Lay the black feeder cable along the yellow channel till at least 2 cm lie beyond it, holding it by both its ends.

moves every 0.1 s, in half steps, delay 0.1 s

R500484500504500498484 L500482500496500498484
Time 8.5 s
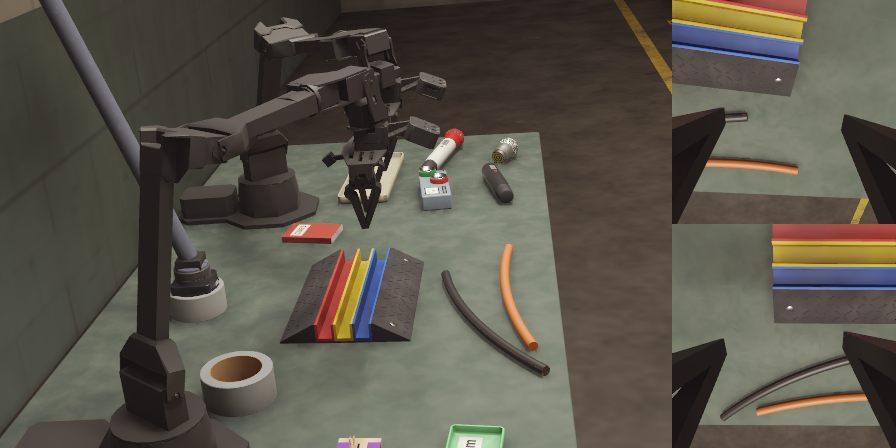C522 R499638601499600499508501600066 L506637661499600501509499600066

R510486495506506498500 L506486496494490498500
R525490487508516500500 L516490491492472496500
R552496469510528501500 L533498482486450499500
R583506450514542505500 L551508471482430499500
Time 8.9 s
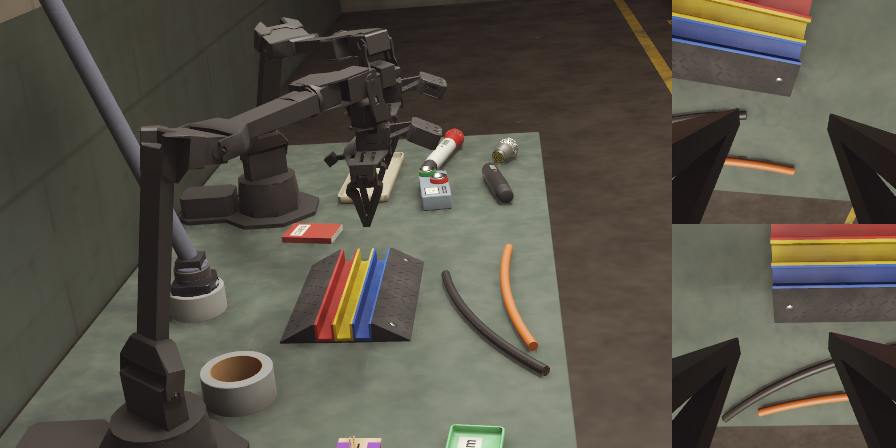C522 R500638600498600500511500599050 L507637660499600500501500600050

R609518434514548507500 L564520465480418501500
R624524425516554509500 L570530460478412503500
R630528421516554509500 L568542458478412505500
R628532425516552509500 L566550459476412507500
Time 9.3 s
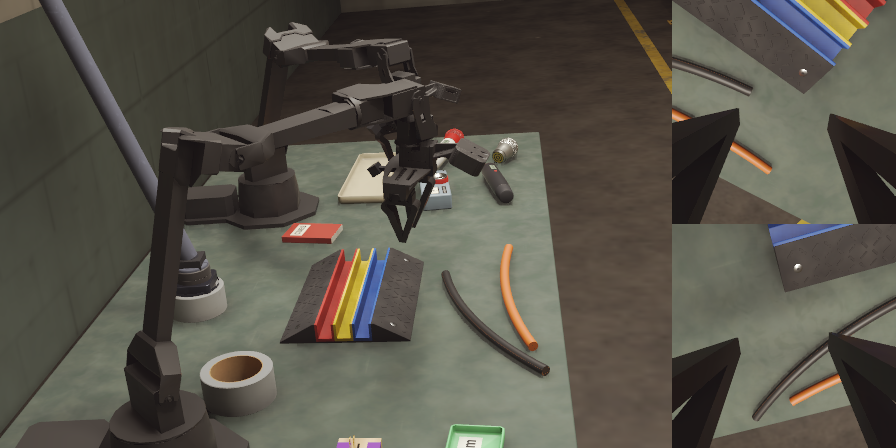C522 R515643589493600507537496593050 L516643656499600492456507590050

R626538425515552511500 L560558461476410509500
R622546428515552511500 L556564463477410511500
R617556430513550513500 L547576472479412515500
R611566432513550515500 L537584476479416517500
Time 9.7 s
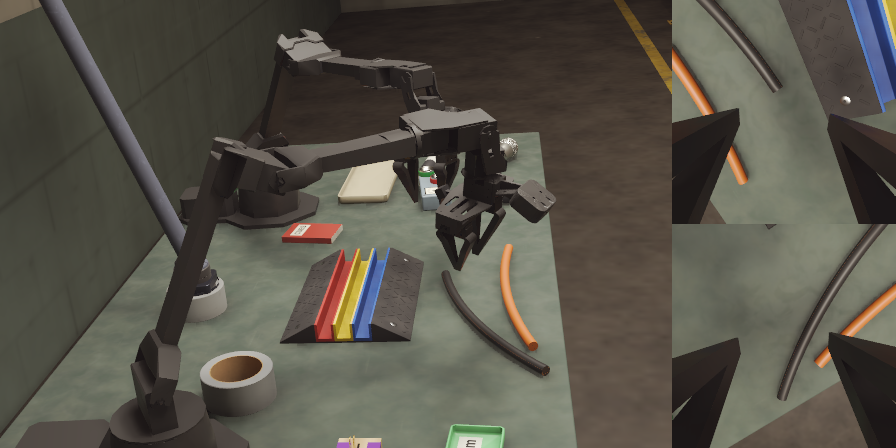C522 R535651577489598517563494578050 L525654650500598481417511555050

R597578443511546515500 L529584482481422517500
R580586454509540514500 L521582487483430517500
R558584469509532510500 L514572491485444515500
R539578486506524506500 L508564496489456511500
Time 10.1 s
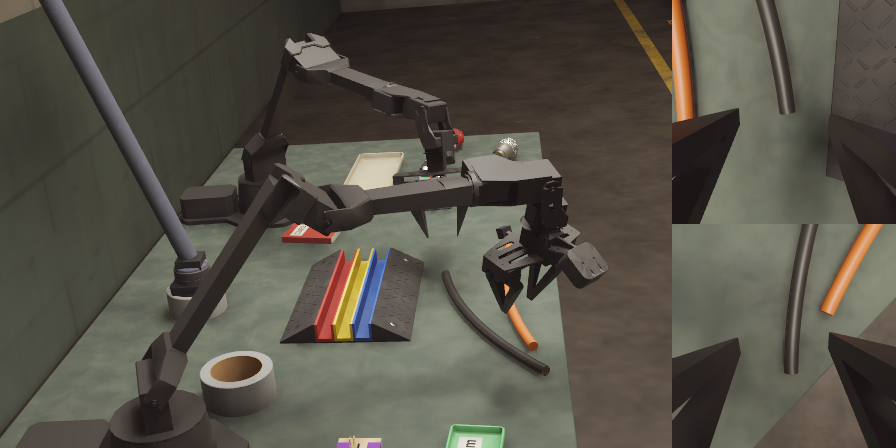C522 R549666567484596524581499559050 L529668647501596472401505513050

R526562497506516502500 L506548498492472506500
R516546501504508500500 L504536498
R508530502 L502522498
R504514500
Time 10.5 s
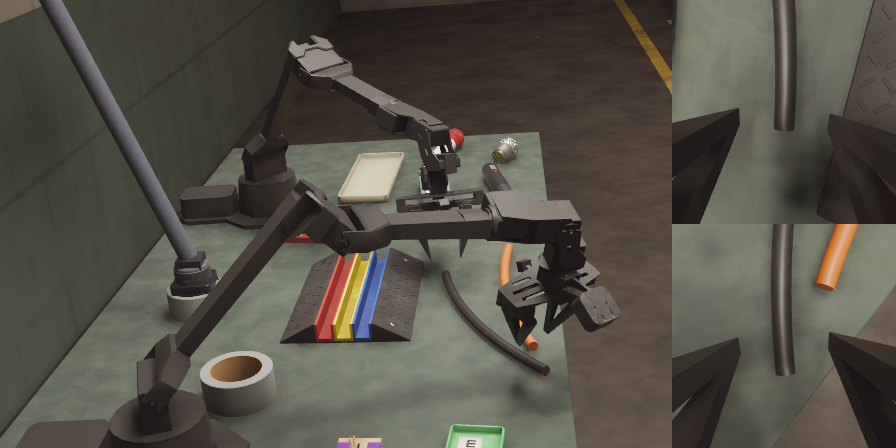C522 R553678566483595527585500552050 L529678647501595469400501498050

hold
hold
R506492498502500496488 L504492498496498500488
R510496493 L504496492
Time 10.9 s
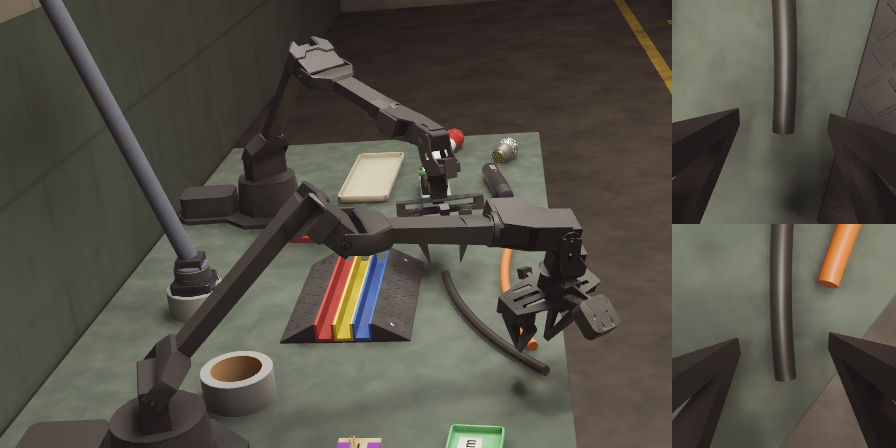C522 R553680566483595527585500552050 L529679647501595469400500498050

R515504487500498494500 L503502488496496498500
R513518483500496496500 L501514486498496498500
R511528481 L499522486498496498500
R509530487500498496500 L497526490
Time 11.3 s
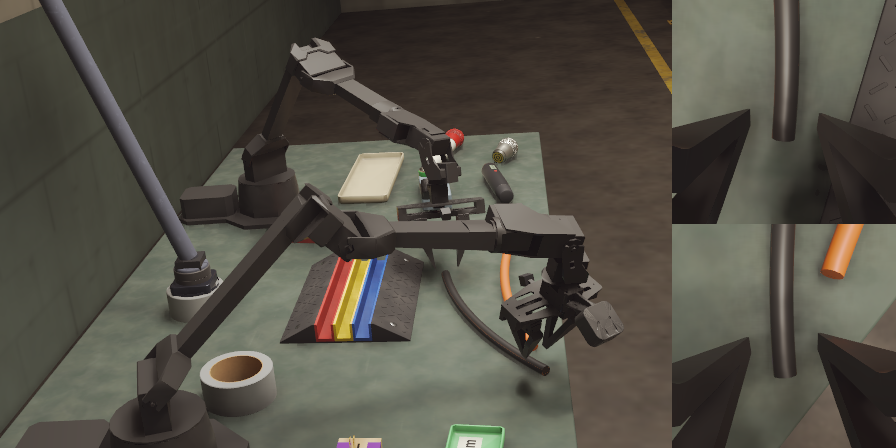C522 R554683564483595527584500554038 L530682646501595469400500496038

R506528494500500498500 L498526492
R504522498 L498518494
R504512500 L498510494
L498502494
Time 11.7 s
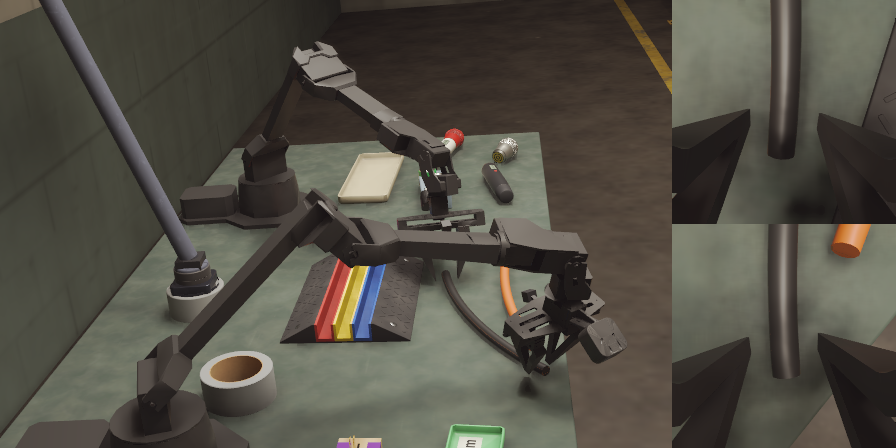C522 R554688563483595526584500554038 L529686645502595469400500495038

hold
hold
R504496500500500498462 L498494494498502500462
hold
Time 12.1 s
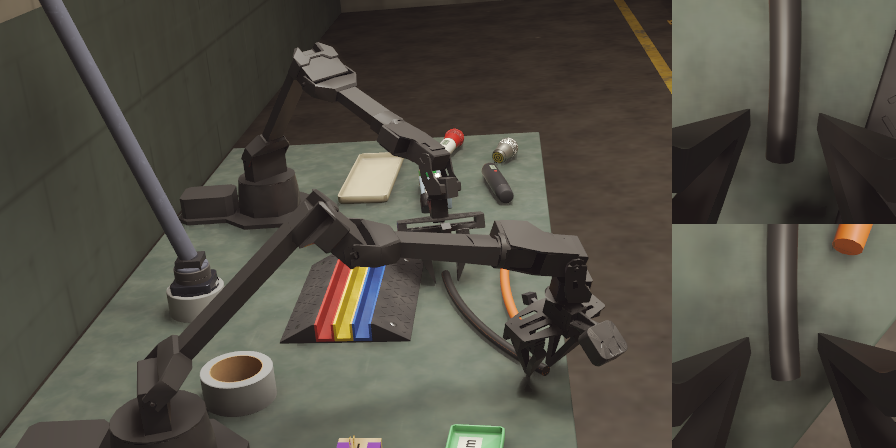C522 R554689563483595526584500554038 L529687645502595469400500495038

hold
L502492496498500498500
hold
hold
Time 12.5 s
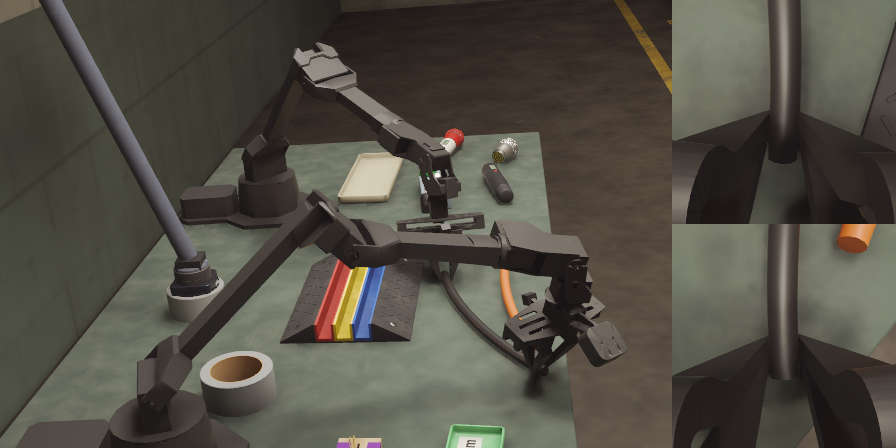C522 R554689563482595526584501554015 L529687645501595469400500496015

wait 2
R506482504 L500478496
R502466506502500496500 L498464498
R492442508502504496500 L492440504
R479416511502508496500 L487414515498502498500
R453390518500514492500 L477390525496506496500
R431374526499520490500 L470380536494506494500
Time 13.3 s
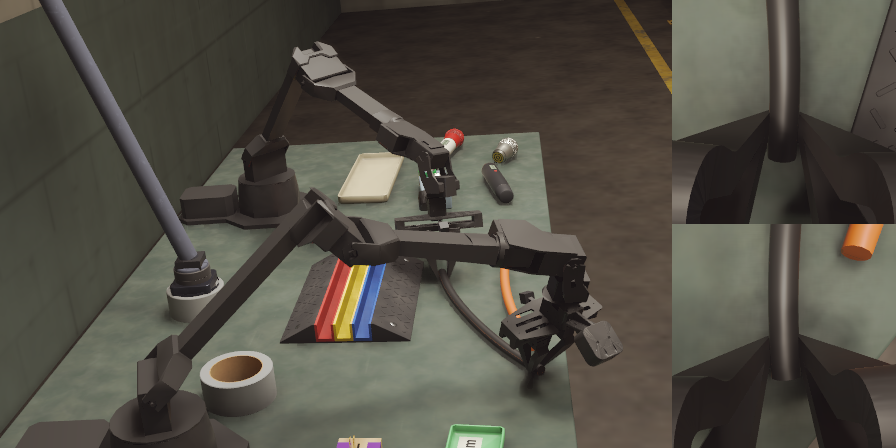C522 R550686564480595526586504552015 L527684647499596471400498496015

R416378534499528488500 L460386544494508494500
R402394541501532488500 L453398553494508494500
R392410548501534490500 L449412559494510494500
R384422550501536490500 L445422563494510496500
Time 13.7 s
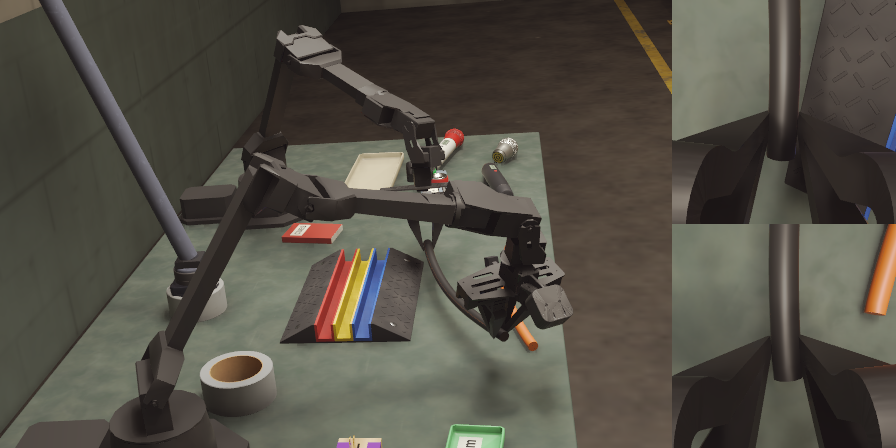C522 R536673570486595527593503538015 L520672654498596471400498501015

R377434553501536490500 L443434563494508496500
R371442557503538490500 L443444563494508496500
R367452559503538490500 L443454563494508494500
R365462563506538492500 L443464563494508494500
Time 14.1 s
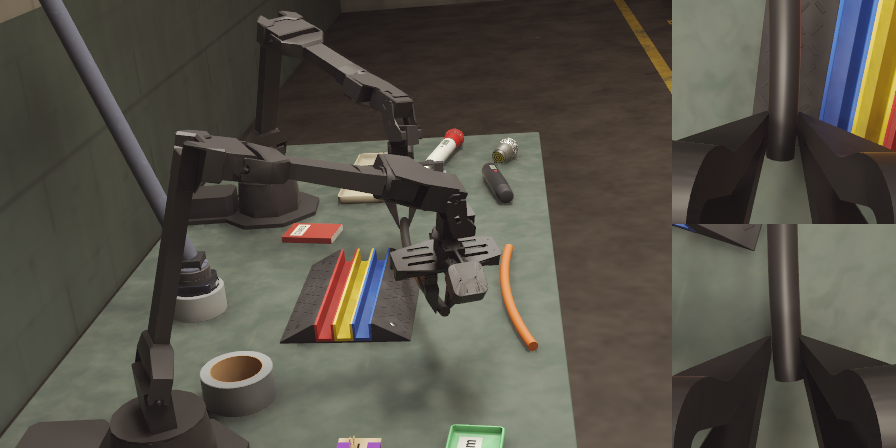C522 R519667577492596527598503520015 L512666663497596471400498506015

R369474561506536492500 L443476561494508494500
R379486558506534492500 L445488555494508496500
R396498549506530492500 L450502547494508496500
R414510541506524494500 L458512536
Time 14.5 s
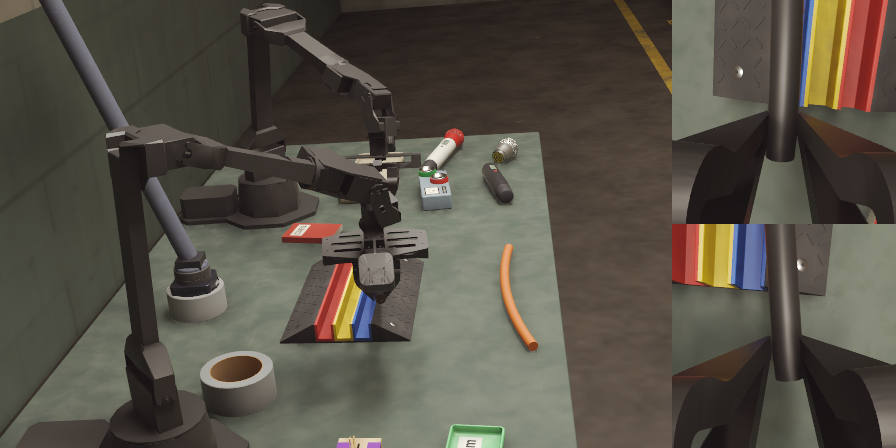C522 R495665588500596529600501496015 L501665674495595471401499512015

R441522527506516494500 L471522524
R467528516506510494500 L483526513
R486524507 L492524506496500496500
R498518500504504496500 L498516502
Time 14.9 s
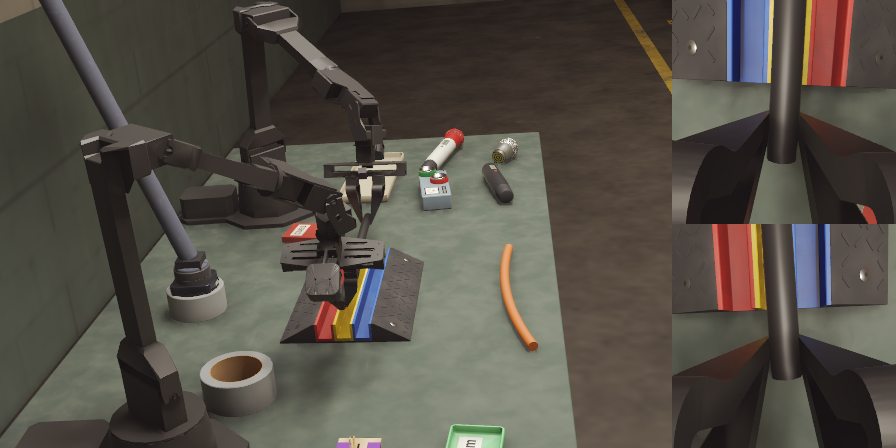C522 R484670593503595530599501488015 L496671678495595470401499514015

R502510500 L502510500
hold
L502500502
hold
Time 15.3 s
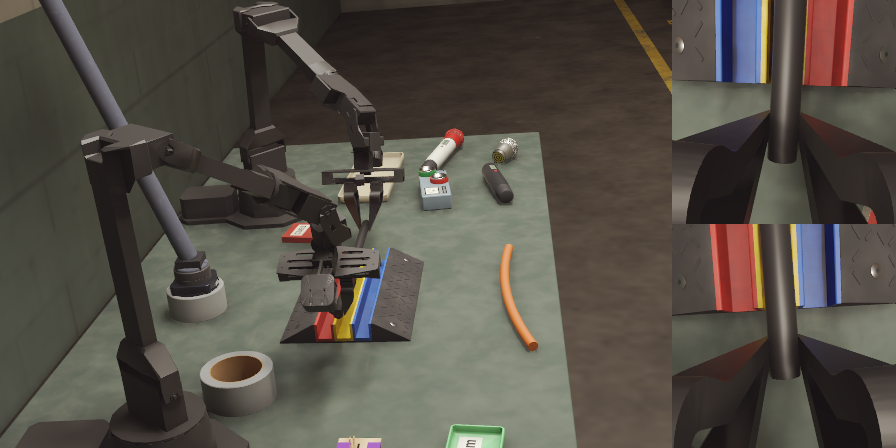C522 R484673593505595531599499487015 L496673678496595469401500515015

R502498500 L502498500
R502504502 L504502498498496500500
R500510502502500498500 L504508496498494500500
R498520504 L504518496
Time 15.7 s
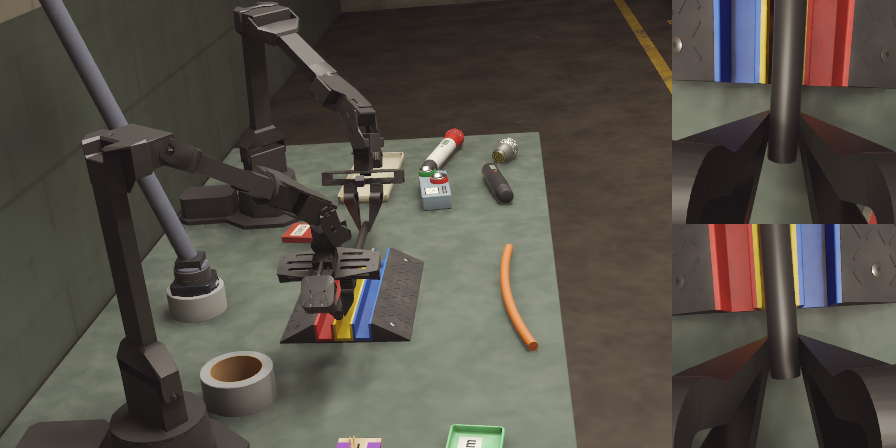C522 R484673593505595531599499487015 L496674678496595469401500514015

R498528504502498500500 L502524496
R500538506 L502530498
R502542506 L502532498
R504540504 L502532498
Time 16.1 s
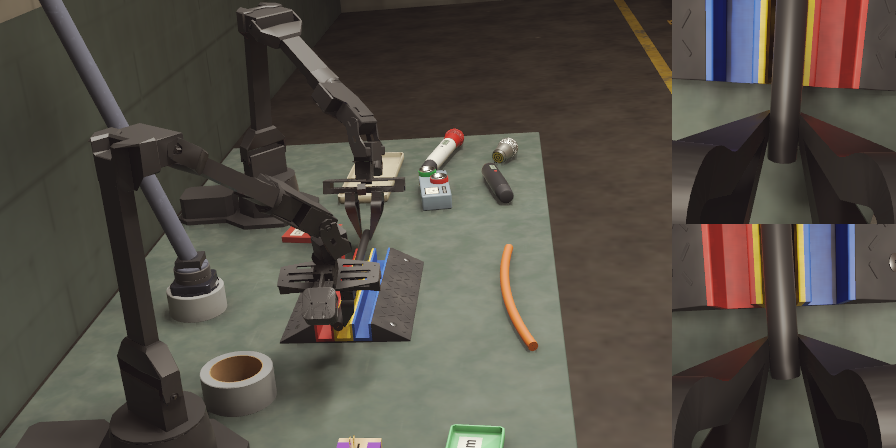C522 R483679593504595530599500489015 L496678678496595469401500513015

R504536502 L502528496
R504528502 L502524496
R506520502 L504518498
R504510504
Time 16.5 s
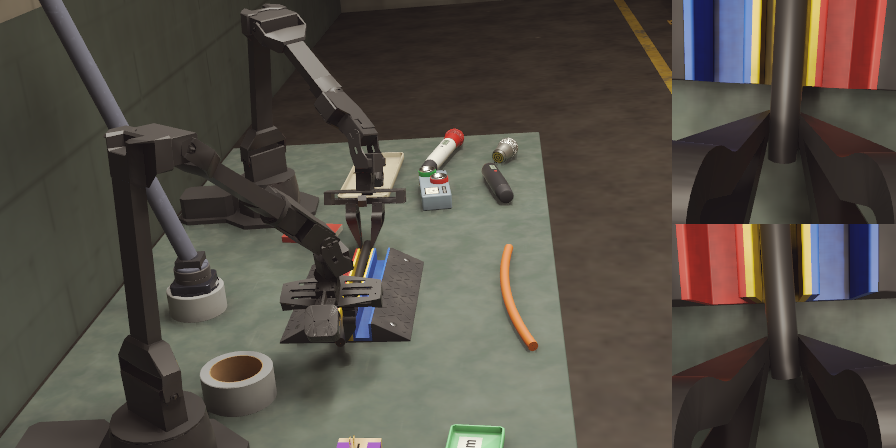C522 R483685593504595530599500489015 L496684678496595469401500513015

hold
hold
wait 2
R502498504502502498525 L502496496498498498526
hold
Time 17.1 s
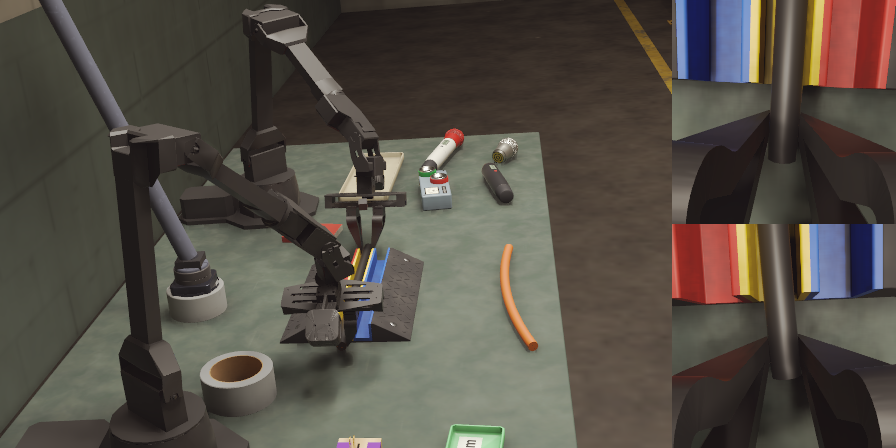C522 R483686593504595531599500489015 L496685678496595469401500513015

hold
hold
hold
hold
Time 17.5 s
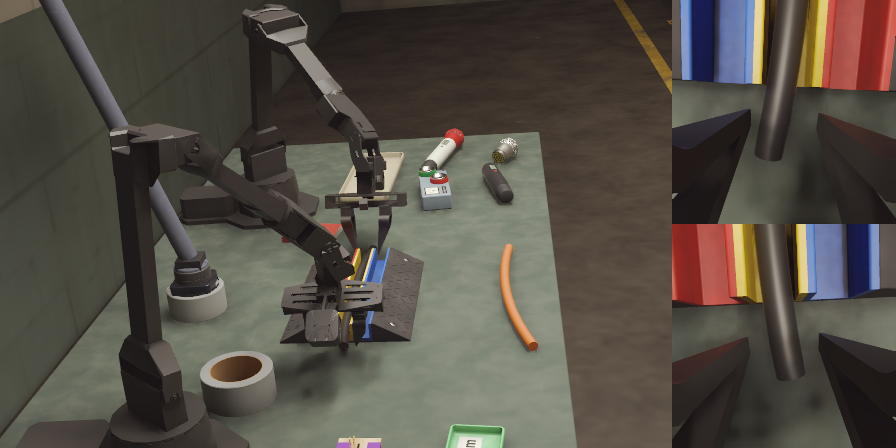C522 R484686593505595531599499488040 L496685678497595469401500512041

R500486500 L500486500
R498466498 L500466504
R497438490 L501438512
R501404482 L503406522
R505384472 L510384532
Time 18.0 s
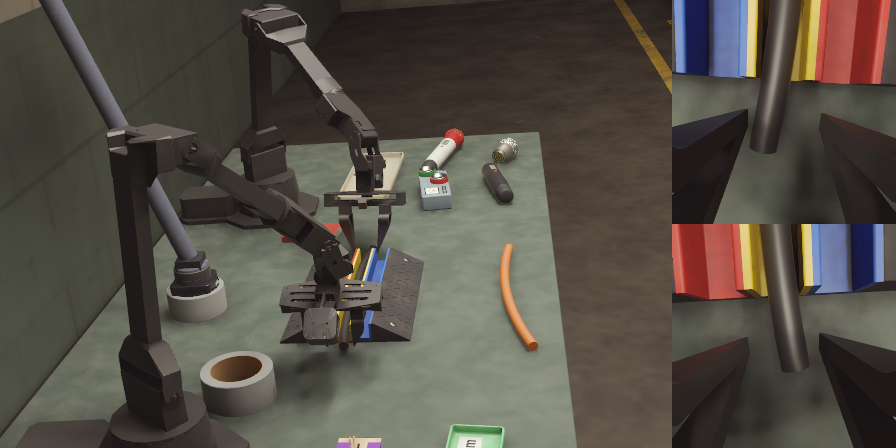C522 R482683591503596529599501488040 L495682679495595470401499512041

R506378464 L514378539
R502390462 L516388539
R502408466 L514404531
R503432476 L511428521
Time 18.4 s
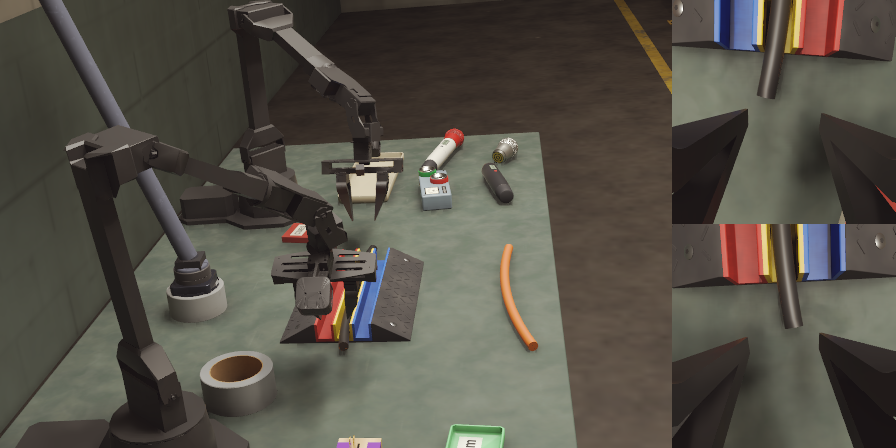C522 R482668585503595530599501488040 L496667686495595470401498512041

L509450510496500496500
R506470498504500496500
hold
hold
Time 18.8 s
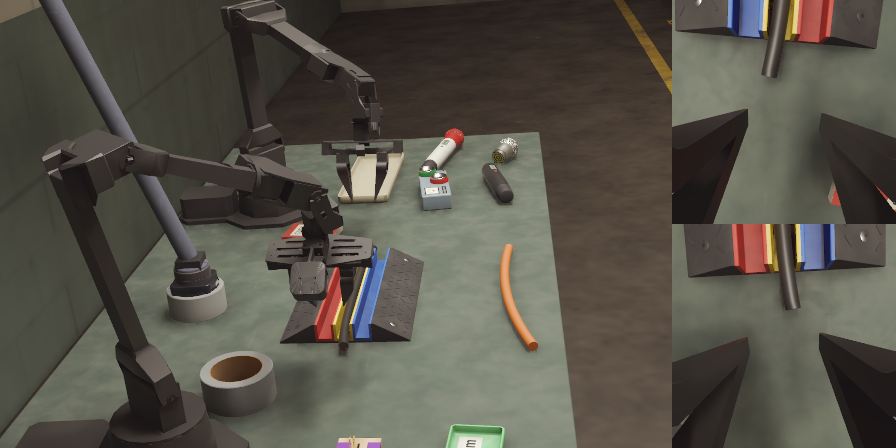C522 R481664582503595530599501488040 L496662689494595471401498512041

hold
hold
hold
hold
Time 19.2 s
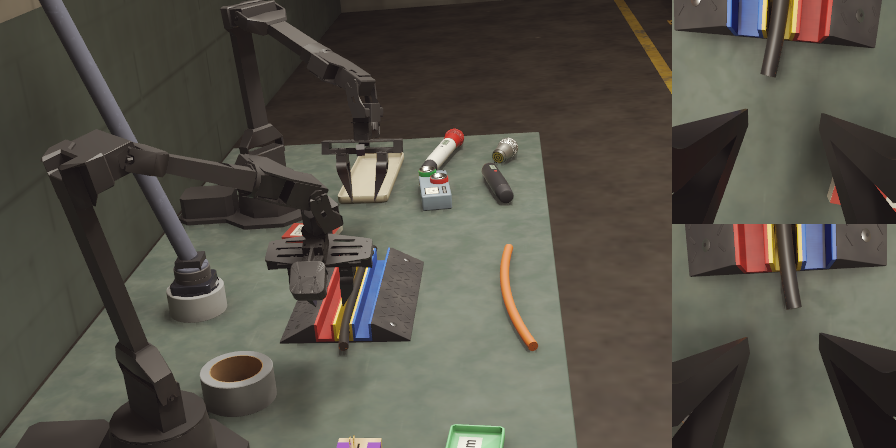C522 R481664582502596529599501488040 L496662689494595471401498512041

hold
hold
hold
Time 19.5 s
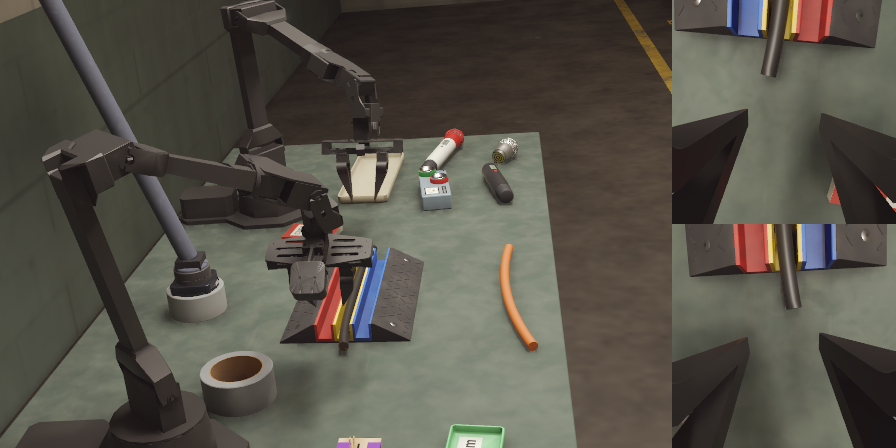C522 R481664582502596530599501488040 L496662689494595471401498512041

hold
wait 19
R508480504
done
